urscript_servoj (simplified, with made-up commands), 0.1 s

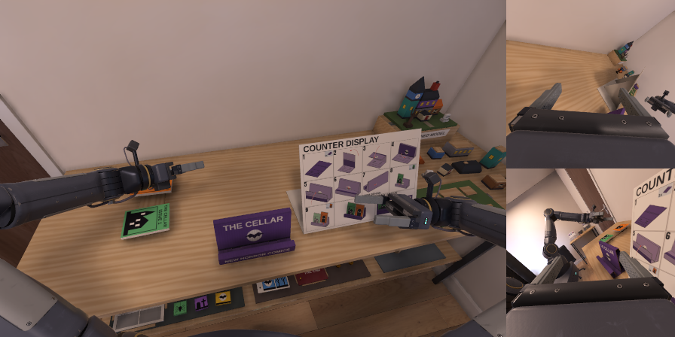R joints 55 41 25 88 40 97 78, 425 -270 992, 0 100 0, 88 1 -48, 110. L joints 50 28 34 106 63 36 -87, 555 225 986, 65 -68 -34, -40 -69 61, 110. Torso joints 464. Base. Camera 54 4 1481, 72 4 -70, 6 -100 0
right: servoj([0.9528, 0.7147, 0.4440, 1.5367, 0.7046, 1.6885, 1.3661])
right: rq_move(0)
left: servoj([0.8647, 0.4944, 0.5970, 1.8440, 1.1000, 0.6341, -1.5101])
left: rq_move(1)
set_torso([0.464])
set_base([0.000, 0.000, 0.0000])

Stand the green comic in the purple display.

left: servoj([0.8101, 0.3856, 0.6004, 1.9425, 1.2643, 0.3637, -1.3769])
left: rq_move(0)
set_base([0.000, 0.000, -0.0002])
